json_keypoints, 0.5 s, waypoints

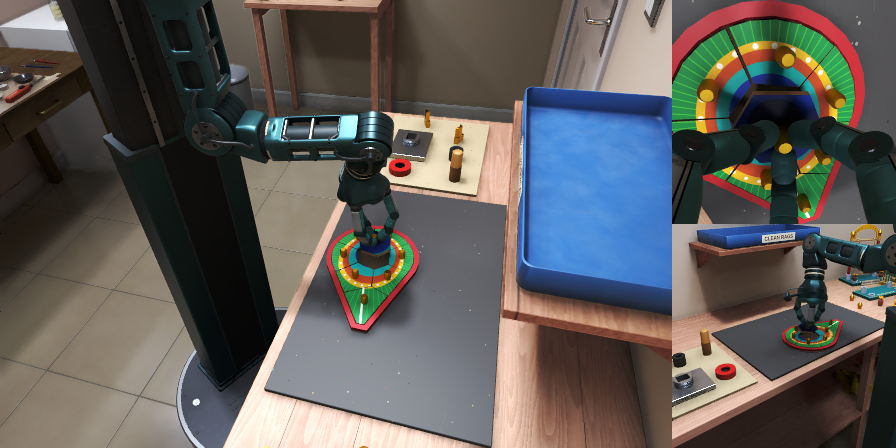R 280 176 72, 22 2 -98, 96 -19 21, 9, tips 0 -13 151, 11 6 151, -11 6 152. Base. Camera 763 -339 723, -57 49 -66, 69 72 -6
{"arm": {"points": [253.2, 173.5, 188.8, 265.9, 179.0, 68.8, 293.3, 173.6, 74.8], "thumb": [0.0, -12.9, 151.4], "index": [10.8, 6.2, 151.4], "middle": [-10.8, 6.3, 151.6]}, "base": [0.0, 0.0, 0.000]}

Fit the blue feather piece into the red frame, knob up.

{"arm": {"points": [257.8, 174.5, 171.1, 271.6, 172.8, 51.5, 290.5, 167.8, 55.4], "thumb": [0.0, -2.2, 145.8], "index": [-2.7, -2.2, 142.9], "middle": [4.0, -2.1, 142.3]}, "base": [0.1, 0.0, 0.000]}
